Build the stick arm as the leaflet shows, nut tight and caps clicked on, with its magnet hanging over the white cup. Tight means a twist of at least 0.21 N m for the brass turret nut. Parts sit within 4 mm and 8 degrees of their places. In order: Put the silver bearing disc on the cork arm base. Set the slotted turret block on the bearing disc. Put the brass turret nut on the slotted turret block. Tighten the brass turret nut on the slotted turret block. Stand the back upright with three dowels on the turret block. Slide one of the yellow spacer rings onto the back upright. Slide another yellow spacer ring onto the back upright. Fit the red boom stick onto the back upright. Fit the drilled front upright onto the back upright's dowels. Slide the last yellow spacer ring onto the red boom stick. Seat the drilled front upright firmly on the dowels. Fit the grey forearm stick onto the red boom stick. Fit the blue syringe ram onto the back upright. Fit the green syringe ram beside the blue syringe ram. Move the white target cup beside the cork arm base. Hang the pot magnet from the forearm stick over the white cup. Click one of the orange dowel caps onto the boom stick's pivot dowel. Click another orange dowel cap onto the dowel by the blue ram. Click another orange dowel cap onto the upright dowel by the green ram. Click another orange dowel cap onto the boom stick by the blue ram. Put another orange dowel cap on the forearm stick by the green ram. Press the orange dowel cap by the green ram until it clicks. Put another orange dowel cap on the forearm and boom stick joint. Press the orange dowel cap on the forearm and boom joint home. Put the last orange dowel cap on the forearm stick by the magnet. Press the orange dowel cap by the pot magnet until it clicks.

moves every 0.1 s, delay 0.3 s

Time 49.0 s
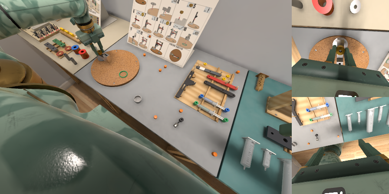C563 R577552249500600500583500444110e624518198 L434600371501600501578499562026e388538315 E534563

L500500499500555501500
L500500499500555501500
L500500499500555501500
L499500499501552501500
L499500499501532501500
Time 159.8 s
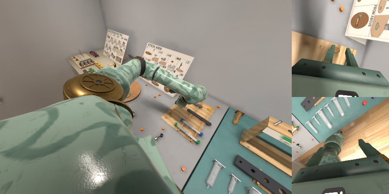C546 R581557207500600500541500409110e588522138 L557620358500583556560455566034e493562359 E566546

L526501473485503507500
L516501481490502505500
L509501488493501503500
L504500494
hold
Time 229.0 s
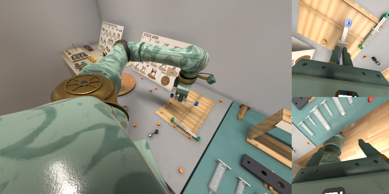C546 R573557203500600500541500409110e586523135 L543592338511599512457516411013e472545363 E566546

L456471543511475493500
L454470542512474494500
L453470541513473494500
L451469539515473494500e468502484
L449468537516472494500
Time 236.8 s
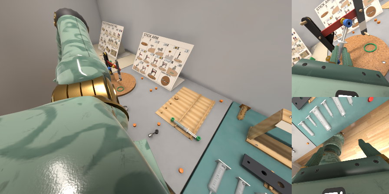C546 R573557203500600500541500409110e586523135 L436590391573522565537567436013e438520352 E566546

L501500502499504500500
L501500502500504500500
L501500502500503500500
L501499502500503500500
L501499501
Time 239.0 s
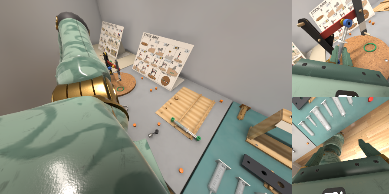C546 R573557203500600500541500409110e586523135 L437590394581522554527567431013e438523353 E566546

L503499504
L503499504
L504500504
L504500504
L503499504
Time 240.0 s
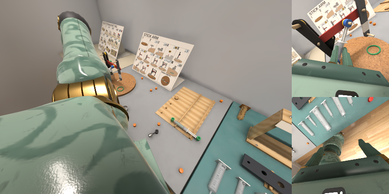C546 R573557203500600500541500409110e586523135 L441590397582522552526567430013e439522353 E566546

L499500499500504500506
L499500499500504500500
L500499500500502499510
L500499500
L499500499
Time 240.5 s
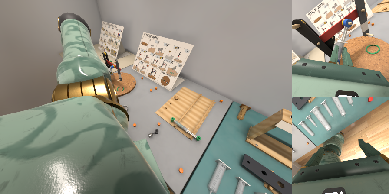C546 R573557203500600500541500409110e586523135 L441590397584522549523567430014e438523353 E566546

hold
hold
L500499500500500500490
hold
hold
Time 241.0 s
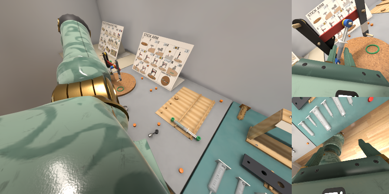C546 R573557203500600500541500409110e586523135 L441590397585522548523567429023e438524353 E566546

L500500500500500500507
hold
hold
hold
hold
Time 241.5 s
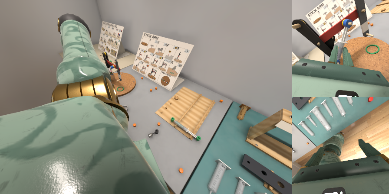C546 R573557203500600500541500409110e586523135 L441590397585522548523567429021e438524353 E566546

hold
L495498497
L491497494
L487495491
L484491488501499500500
L487479486504497500500
L492467483507496499509
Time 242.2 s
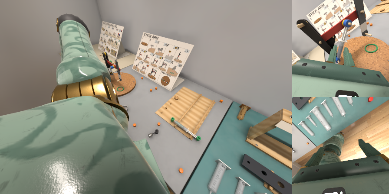C546 R573557203500600500541500409110e586523135 L438589395585522548523567429021e437524353 E566546

L500454478512495496500
L508444475516494492500
L519441474519494487500
L529443475522495482500
L538448477523496478500
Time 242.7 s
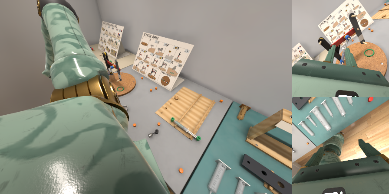C546 R573557203500600500541500409110e586523135 L434572386581511557531575441030e435513347 E566546

L544453480523498475500e474489466
L546455484522498473500e471503473
L544456488522497472500e470516483
L537459496522493473500e471529494
L531463504520489475500e474541503
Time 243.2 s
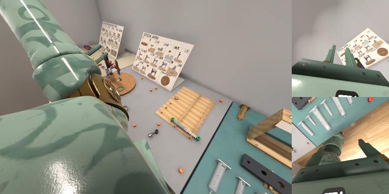C546 R573557203500600500541500409110e586523135 L453544374569458559564573477030e427497330 E566546

L529472514514483477500e485550518
L529485523506478479500
L533502532493476484500
L538515537482476489500
L545522535474480495500
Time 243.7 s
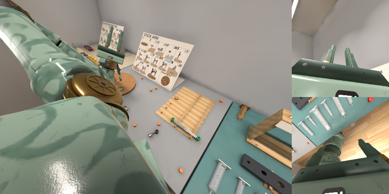C546 R573557203500600500541500409110e586523135 L471526376526416548591537516030e414514329 E566546

L549525531469484500500
L550525524467489505500
L552525517466494508500
L551526509466499511500
L550526502467503513500
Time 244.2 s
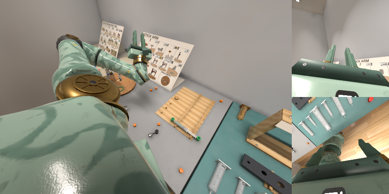C546 R573557203500600500541500409110e586523135 L493535394492442581585539536030e429538350 E566546

L548524494468507514500
L546523487469510515500
L543524479470513516500
L541524473472516516500
L538525466475518516500
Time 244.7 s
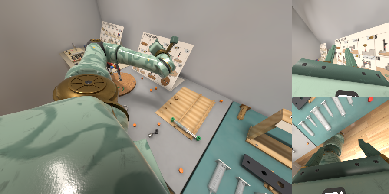C546 R573557203500600500541500409110e586523135 L520548396502497600571570501030e448544359 E566546

L536526461476519517500
L532529456478521518500
L528530451479522518500
L523532447480522518500
L518533445480523518500
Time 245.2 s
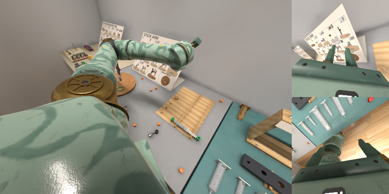C546 R573557203500600500541500409110e586523135 L541563379524548585538576447030e462544362 E566546

L513535442481523518500e523501500
L508535440481523518500
L503534438482523518500
L498534437482522518500
L493532440482521518500
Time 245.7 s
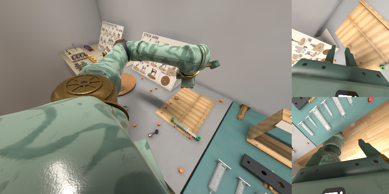C546 R573557203500600500541500409110e586523135 L552581349530582549484555418030e475545363 E566546

L489530445483519517500
L488525455486516515500
L488520465489512512500
L490514476492508508500
L493508485495504505500
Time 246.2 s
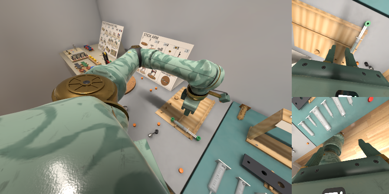C546 R573556203500600500541500409110e586523135 L549598317511599511439515422030e489550361 E566546

L496504493498502502500
hold
hold
hold
hold
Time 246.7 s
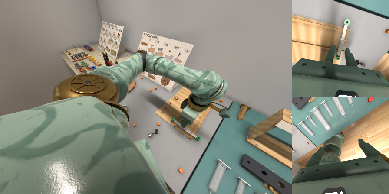C546 R573557203500600500541500409110e586523135 L545604308500600500430500429030e495555359 E566546

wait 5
L499508499500499500500
L498515499500498501500
L498516499
L499514499
L499511499
L499508500
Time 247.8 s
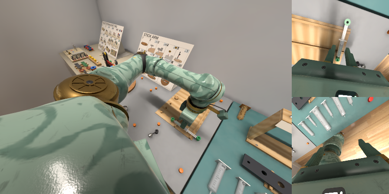C546 R573557203500600500541500409110e586523135 L545607307499600500431500428030e494557358 E566546

L499505500
L499504500
hold
hold
hold
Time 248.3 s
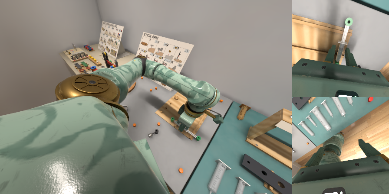C546 R573556203500600500541500409110e586523135 L545613307499600500431500428030e494560358 E566546

L500499500501500499470
hold
L499500499500500500500
hold
hold
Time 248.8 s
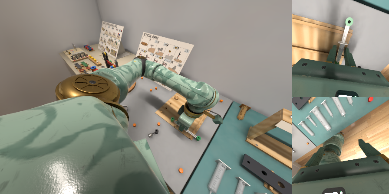C546 R573557203500600500541500409110e586523135 L545613307500600501431501428014e493561358 E566546

L500500500
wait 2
L500495500
L500490500
L500486502
L502482506501499499500
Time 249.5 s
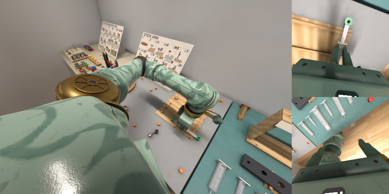C546 R573557203500600500541500409110e586523135 L545613307500600501431500428013e494561358 E566546

L507479517505497495500
L511477531510495491500
L512473545514492487500
L511468555517489485500
L507465559519488485500
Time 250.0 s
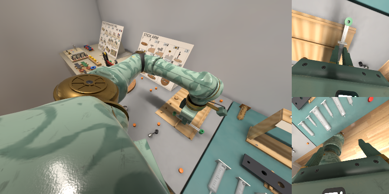C546 R573557203500600500541500409110e585523135 L547604313505600506433508426013e493555359 E566546

L503464560520487486500
L498462561521486486500
L493461560521485487500
L487461559522484488500
L482461558522484488500
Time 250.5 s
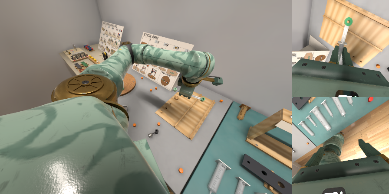C546 R573557203500600500541500409110e586523135 L551586343525588541458548423013e480547362 E566546

L476461556523483488500
L470461554525482489500
L464463551527482491500
L459465547528482492500
L455465539530482492500
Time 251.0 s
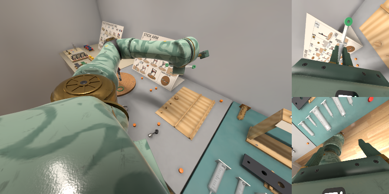C546 R573556203500600500541500409110e586523135 L541565375524557579494582443013e465544363 E566546

L451466532531483493500
L450467523532485495500
L449467515533486496500
L448467506534489497500
L448467498534491499500
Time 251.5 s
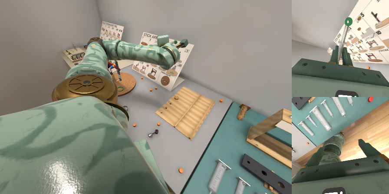C546 R573557203500600500541500409110e586523135 L518546396499505600519598495013e450543360 E566546

L449466488535494501500
L451467480536496503500
L453469472535499506500e464481474
L456472465534502510500e461481467
L460478459531505514500e460479460
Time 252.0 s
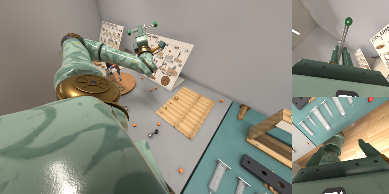C546 R573556203500600500541500409110e586523135 L490528395483445582518580557013e432538352 E566546

L465486456527508518500e463477454
L472502458518511521500e471472455
L478519463507514524500e483468461
L484535474494516524500
L486548484484516522500
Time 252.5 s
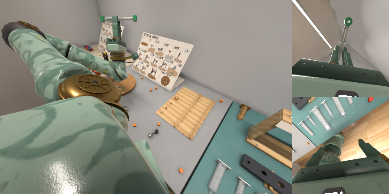C546 R573557203500600500541500409110e586523135 L469517375508409540511541591013e412526333 E566546

L482554494477514520500
L475554502472511518500
L467550507470507517500e515479505
L460545511469504517500e519479510
L458537518469502514500
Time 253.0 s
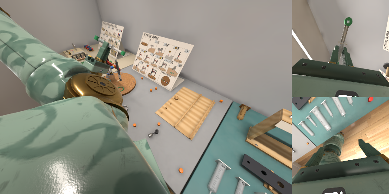C546 R573557203500600500541500409110e586523135 L459540365554432550515566574013e409511320 E566546

L460530525471500511500
L471523528475499507500
L483518529479499503500
L495516527482500500500
L502513524486501498500
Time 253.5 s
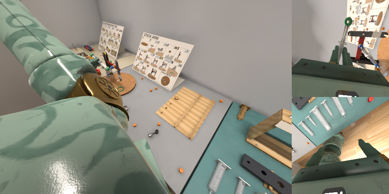C546 R573557203500600500541500409110e586523135 L439560374570481569498596528013e418502325 E566546

L505510518490501497500
L505508511493501498500
L503504505
hold
hold
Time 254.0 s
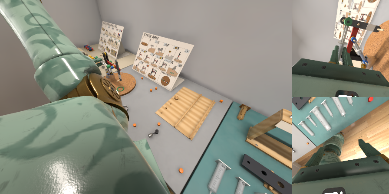C546 R573557203500600500541500409110e586523135 L438567386571499570500600502013e424502332 E566546

L500500500
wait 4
L500497499503499496500
L501494499507498493500
L501493498509497493500
L501494498508497493500
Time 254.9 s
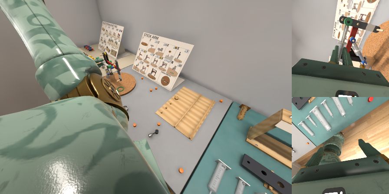C546 R573557203500600500541500409110e586523135 L439568387571499570501600501013e425502333 E566546

L501496499505498496500
hold
hold
hold
L500500500
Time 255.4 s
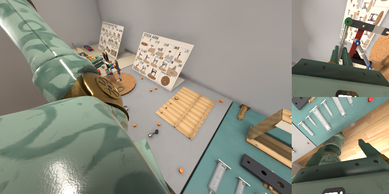C546 R573557203500600500541500409110e586523135 L439565386567483572511598513013e419506330 E566546

L502500502
L503500503500500499500
L503500502
L502499501500500500500
L501498500499500501500
L500498500498500503500
L500499500496500505500
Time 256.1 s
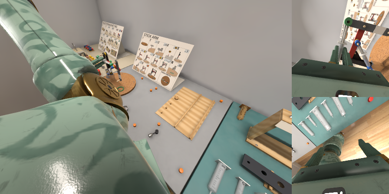C546 R573557203500600500541500409110e586523135 L440565387567482572512598513013e419507331 E566546

L500500501494500506500
L500499501493500506500
L500499501493500506500
L500499501494500505500
L499499501496500504500
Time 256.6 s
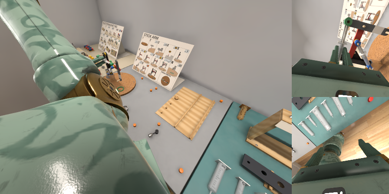C546 R573557203500600500541500409110e586523135 L441565388568491573505600507013e423502332 E566546

hold
L500500500
hold
hold
hold
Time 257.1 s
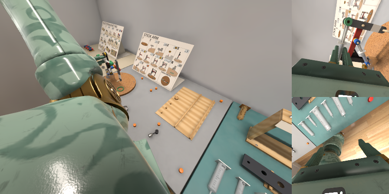C546 R573557203500600500541500409110e586523135 L441565388568503573497600498013e429497332 E566546

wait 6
L500500499
L501500500500501500500
L501500501
L502500502500502500500
L503499503
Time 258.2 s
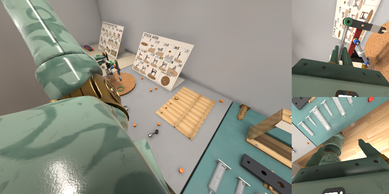C546 R573557203500600500541500409110e586523135 L441565388568503573497600498013e429497332 E566546

L503500503
L504500504
L505500504
L504500504499501500500
L504500504
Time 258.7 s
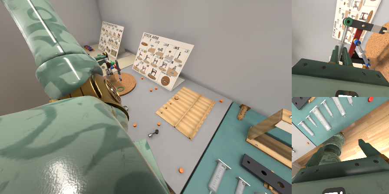C546 R573557203500600500541500409110e586523135 L442565390570503572497600499013e429498333 E566546

L504500504
L504500504
L504500504
hold
hold
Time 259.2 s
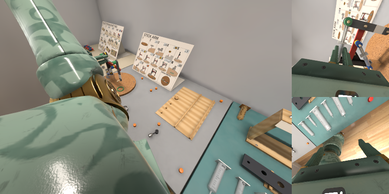C546 R573557203500600500541500409110e586523135 L445565392570503571497600498013e430497334 E566546

hold
L500500500500502500500
L499500499500503500506
hold
L499500499500501500510
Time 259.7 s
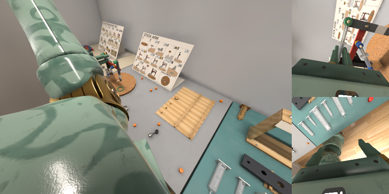C546 R573557203500600500541500409110e586523135 L445565393571504571497600498013e431497335 E566546

hold
hold
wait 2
L500499499500500500490
hold
hold
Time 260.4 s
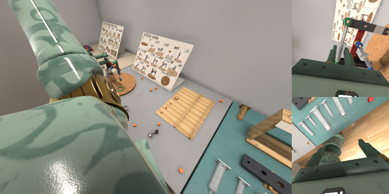C546 R573557203500600500541500409110e586523135 L445565392573504569496600499023e430498335 E566546

L499500500500500500507
hold
hold
L500499500
hold
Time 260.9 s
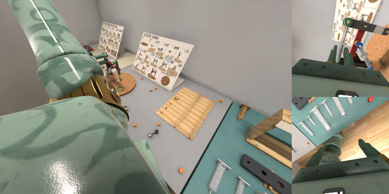C546 R573557203500600500541500409110e586523135 L445565392573504569496600498021e430498335 E566546

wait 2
L496500497
L493500493
L489500488
L487501484498500500500
L487506479491500502500
L490512475483501503531
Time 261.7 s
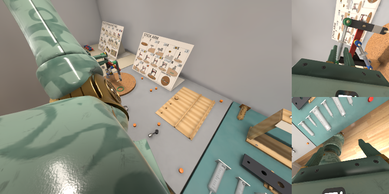C546 R573557203500600500541500409110e586523135 L443565390573504569497600498021e429498334 E566546

L499519471477503502500
L508524468473504501500
L518528467469506500500
L527529467467507499500
L531530466466508499500
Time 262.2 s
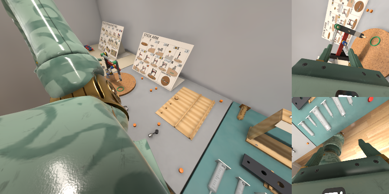C546 R573557203500600500541500409110e586523135 L439571377574524563493596471052e432495333 E566546

L532530464465508500500
L531529463465508500500
L531527461466508500500e527512519
L530525461467508501500
L528524463469507502500
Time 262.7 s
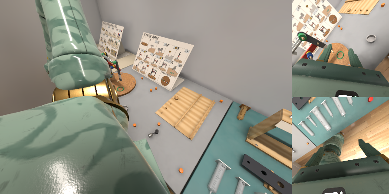C546 R573557203500600500541500409110e586523135 L454587358580553528487561422052e446496342 E566546

L523520468474506502500
L518516474480505501500
L513512482486503501500
L508508490491502501500
L503503495
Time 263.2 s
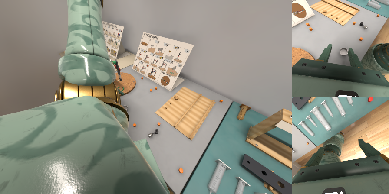C546 R573557203500600500541500409110e586523135 L469600339580558486475511404052e457503351 E566546

hold
L500500499
hold
hold
hold
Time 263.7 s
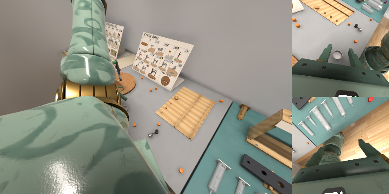C546 R573557203500600500541500409110e586523135 L472603335579557477472500404052e458506353 E566546

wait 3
L502510501
L503520501499500499500
L502520501
L500515500
L500510499
L500508500
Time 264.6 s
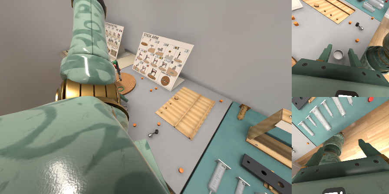C546 R573557203500600500541500409110e586523135 L473607336579556477472500404052e456510354 E566546

L500506500
L499504500
hold
hold
L500499499500500500497
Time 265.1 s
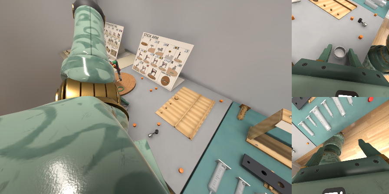C546 R573557203500600500541500409110e586523135 L473613336579556477472500404052e453515356 E566546

hold
L500500500500500500497
L500500500500500500497
L500500500500500500497
L499499500500500500497
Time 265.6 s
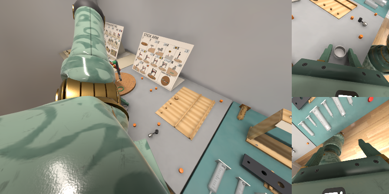C546 R573557203500600500541500409110e586523135 L473614336579556477472500404049e453515356 E566546

L499499500500500500497
L500500500500500500497
L500500500500500500497
L500500500500500500497
L499500499500500500497
